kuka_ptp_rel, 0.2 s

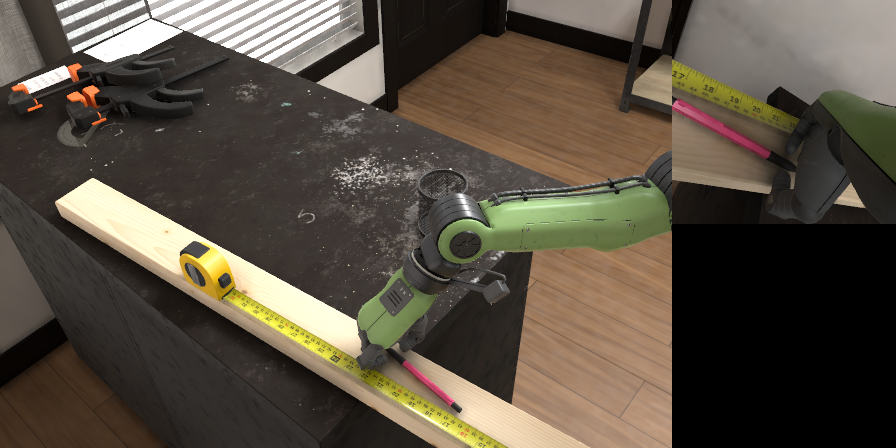R joints 16 -10 78 -60 -32, 565 -67 949, 4 -16 -99, 88 48 -5, 11, tips 17 28 106, 17 65 107, 6 43 74, -10 41 66. Torso joints 930. Camera 592 509 1709, 4 -75 -66, -100 4 -9

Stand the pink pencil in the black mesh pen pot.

PTP_REL {A1 0.00, A2 -0.09, A3 0.00, A4 -0.20, A5 -0.63}
GRIP(7.2)
SET_thumb({thumb_x 0.0, thumb_y 4.2, thumb_z -0.1})
SET_index({index_x 0.8, index_y -4.3, index_z -0.3})
